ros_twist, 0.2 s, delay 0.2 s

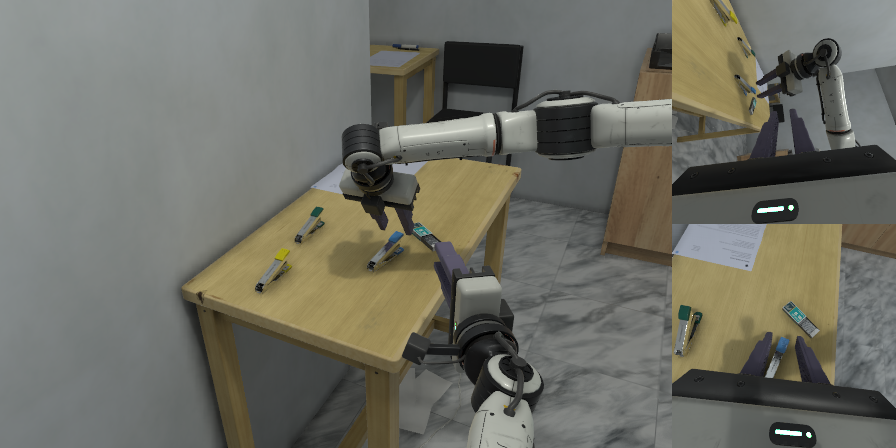R 629 -333 815, 3 -56 -83, -100 -5 0, 43. L 461 -128 903, 56 -83 0, 0 0 100, 22. Camera 247 520 1343, 45 -75 -49, -87 -49 -5

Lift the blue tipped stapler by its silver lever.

right_twist: {linear: {x: 0.000, y: 0.000, z: -0.036}, angular: {x: 0.00, y: 0.00, z: 0.00}}
right_gripper: {position: 0.043}
left_twist: {linear: {x: 0.000, y: 0.000, z: 0.000}, angular: {x: 0.00, y: 0.00, z: 0.00}}
left_gripper: {position: 0.022}
